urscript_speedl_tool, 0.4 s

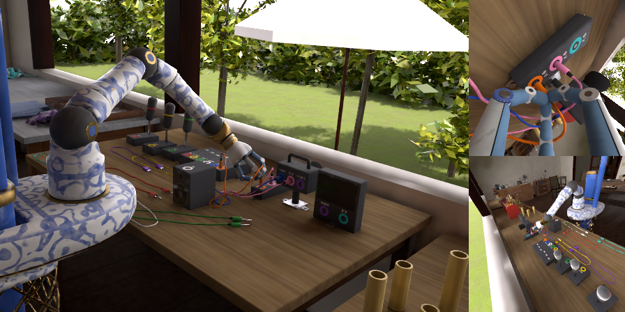R 117 547 1468, 71 67 -23, 65 -74 -19, 1, tips 0 -7 129, 9 3 133, -9 3 133. Base. Camera 1376, 1 31 95, 100 -5 0

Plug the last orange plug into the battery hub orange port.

speedl(in_tool([-0.001, -0.004, 0.008, 0.36, 0.00, -0.01]), a=5)
rq_move(255)
set_thumb([0.000, 0.000, 0.000])
set_index([0.000, 0.000, 0.000])
set_middle([0.000, 0.000, 0.000])
set_base([0.000, 0.000, 0.000])
